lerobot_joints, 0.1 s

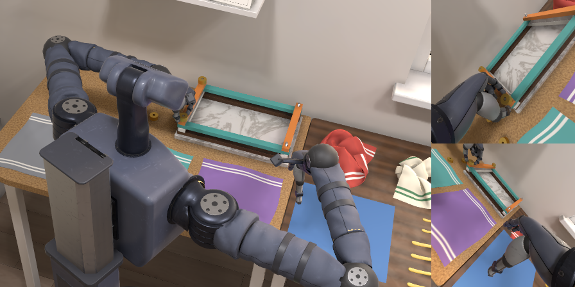R joints 92 83 -78 133 -86 64 -170, 405 -245 932, 0 0 -100, 74 67 0, 96, tips 15 -12 123, 21 106 124, 4 106 125, -13 107 122, -28 104 102. L joints 84 59 -83 135 53 -86 79, 455 194 868, 0 0 -100, -100 -5 0, 17, tips 14 -25 124, 17 -69 125, 6 -44 70, -10 -42 62, -22 -40 56. Torso joints 563. Base. Camera -675 -733 2144, 59 42 -69, 63 -77 8
{"right_j1.pos": 92.1, "right_j2.pos": 82.8, "right_j3.pos": -78.1, "right_j4.pos": 132.9, "right_j5.pos": -86.3, "right_j6.pos": 63.5, "right_j7.pos": -169.9, "right_grip.pos": 100, "right_thumb_x.pos": 15.0, "right_thumb_y.pos": -12.0, "right_thumb_z.pos": 123.1, "right_index_x.pos": 21.1, "right_index_y.pos": 105.6, "right_index_z.pos": 124.2, "right_middle_x.pos": 4.0, "right_middle_y.pos": 106.3, "right_middle_z.pos": 125.3, "right_ring_x.pos": -12.5, "right_ring_y.pos": 106.7, "right_ring_z.pos": 121.6, "right_little_x.pos": -28.1, "right_little_y.pos": 104.4, "right_little_z.pos": 102.2, "left_j1.pos": 83.9, "left_j2.pos": 59.4, "left_j3.pos": -83.2, "left_j4.pos": 135.4, "left_j5.pos": 52.6, "left_j6.pos": -86.1, "left_j7.pos": 79.1, "left_grip.pos": 18, "left_thumb_x.pos": 13.7, "left_thumb_y.pos": -25.0, "left_thumb_z.pos": 124.1, "left_index_x.pos": 17.0, "left_index_y.pos": -69.3, "left_index_z.pos": 124.8, "left_middle_x.pos": 6.5, "left_middle_y.pos": -44.4, "left_middle_z.pos": 70.0, "left_ring_x.pos": -10.1, "left_ring_y.pos": -42.1, "left_ring_z.pos": 61.6, "left_little_x.pos": -21.9, "left_little_y.pos": -40.5, "left_little_z.pos": 55.5, "t1.pos": 563.1, "forward.pos": 0.0, "left.pos": 0.0, "turn_left.pos": 0.0}

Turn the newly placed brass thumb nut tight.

{"right_j1.pos": 92.1, "right_j2.pos": 82.8, "right_j3.pos": -78.1, "right_j4.pos": 132.9, "right_j5.pos": -86.3, "right_j6.pos": 63.5, "right_j7.pos": -169.9, "right_grip.pos": 100, "right_thumb_x.pos": 14.9, "right_thumb_y.pos": -12.0, "right_thumb_z.pos": 123.1, "right_index_x.pos": 21.1, "right_index_y.pos": 105.6, "right_index_z.pos": 124.3, "right_middle_x.pos": 3.9, "right_middle_y.pos": 106.3, "right_middle_z.pos": 125.3, "right_ring_x.pos": -12.6, "right_ring_y.pos": 106.7, "right_ring_z.pos": 121.6, "right_little_x.pos": -28.2, "right_little_y.pos": 104.3, "right_little_z.pos": 102.2, "left_j1.pos": 83.8, "left_j2.pos": 59.4, "left_j3.pos": -83.2, "left_j4.pos": 135.4, "left_j5.pos": 52.6, "left_j6.pos": -86.0, "left_j7.pos": 79.0, "left_grip.pos": 15, "left_thumb_x.pos": 15.1, "left_thumb_y.pos": -29.0, "left_thumb_z.pos": 123.6, "left_index_x.pos": 15.0, "left_index_y.pos": -66.2, "left_index_z.pos": 124.3, "left_middle_x.pos": 6.5, "left_middle_y.pos": -44.4, "left_middle_z.pos": 69.3, "left_ring_x.pos": -10.2, "left_ring_y.pos": -42.1, "left_ring_z.pos": 61.7, "left_little_x.pos": -21.1, "left_little_y.pos": -40.6, "left_little_z.pos": 54.7, "t1.pos": 563.1, "forward.pos": 0.0, "left.pos": 0.0, "turn_left.pos": 0.0}
